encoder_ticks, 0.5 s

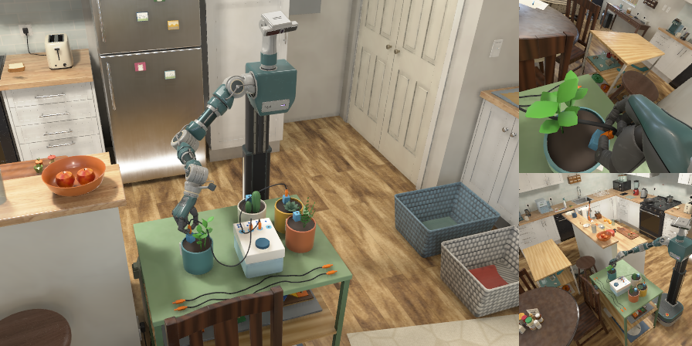R joints 24 50 -12 80 24 -70 67, 595 -504 153, 21 12 -97, 50 -87 0, 2, tips 18 34 107, 19 56 108, 7 45 63, -10 43 57, -22 42 52. Torso joints 845. Base. Camera 2091 -750 1374, -80 28 -54, 32 95 2
2323,2621,1915,2963,2326,1251,2813,2,18,34,107,19,56,108,7,45,63,-10,43,57,-22,42,52,845,0,0,2048

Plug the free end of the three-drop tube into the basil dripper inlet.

2333,2613,1911,2953,2321,1254,2812,0,20,54,94,22,38,96,7,44,64,-10,42,57,-21,42,52,845,0,0,2048
